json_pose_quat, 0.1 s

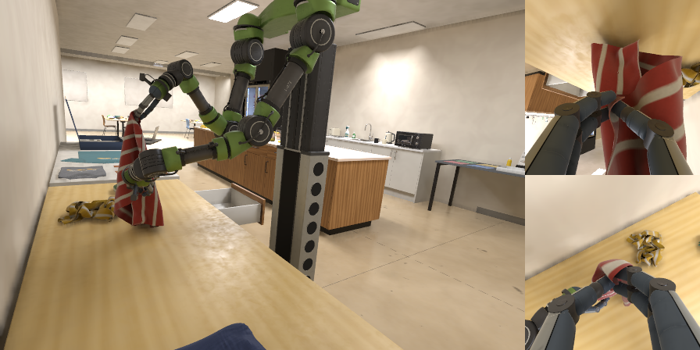R 578 -126 1273, 56 -23 -79, -41 -91 -2, 0, tips 0 -5 143, 12 8 146, -12 7 146. L 578 -63 997, -31 -71 -63, 90 -43 4, 0, tips 0 5 145, 12 -4 146, -12 -3 147. Base. Camera 784 1032 1309, -54 -81 -21, -84 54 7
{"right": {"position": [0.578, -0.126, 1.273], "rotation": [0.057, 0.924, -0.205, 0.317], "gripper": 0.000, "thumb": [0.000, -0.005, 0.143], "index": [0.012, 0.008, 0.146], "middle": [-0.012, 0.007, 0.146]}, "left": {"position": [0.578, -0.063, 0.997], "rotation": [0.243, 0.769, 0.474, -0.352], "gripper": 0.000, "thumb": [0.000, 0.005, 0.145], "index": [0.012, -0.004, 0.146], "middle": [-0.012, -0.003, 0.147]}, "base": [0.000, 0.000, 0.000]}

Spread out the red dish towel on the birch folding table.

{"right": {"position": [0.600, -0.127, 1.274], "rotation": [0.034, 0.926, -0.199, 0.318], "thumb": [0.000, 0.002, 0.140], "index": [0.012, 0.000, 0.143], "middle": [-0.012, 0.000, 0.143]}, "left": {"position": [0.603, -0.015, 1.019], "rotation": [0.235, 0.799, 0.475, -0.284], "gripper": 0.001, "thumb": [0.000, -0.023, 0.127], "index": [0.012, 0.017, 0.134], "middle": [-0.012, 0.019, 0.134]}}
